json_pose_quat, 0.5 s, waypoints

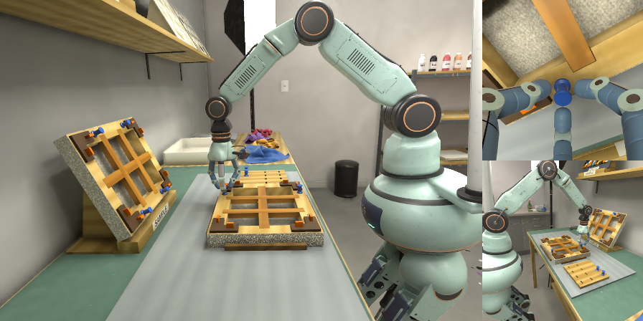R 526 -32 80, -1 0 -100, 86 50 0, 26, tips 0 -21 146, 18 11 146, -18 11 147. Base. Camera 418 848 398, 5 -97 -26, -100 -5 -4
{"arm": {"position": [0.526, -0.032, 0.080], "rotation": [0.002, -0.499, -0.867, 0.001], "gripper": 0.026, "thumb": [0.000, -0.021, 0.146], "index": [0.018, 0.011, 0.146], "middle": [-0.018, 0.011, 0.147]}, "base": [0.000, 0.000, 0.000]}

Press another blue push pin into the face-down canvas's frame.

{"arm": {"position": [0.526, -0.032, 0.101], "rotation": [0.003, -0.499, -0.867, 0.003], "gripper": 0.028, "thumb": [0.000, -0.022, 0.146], "index": [0.020, 0.012, 0.146], "middle": [-0.020, 0.012, 0.147]}}
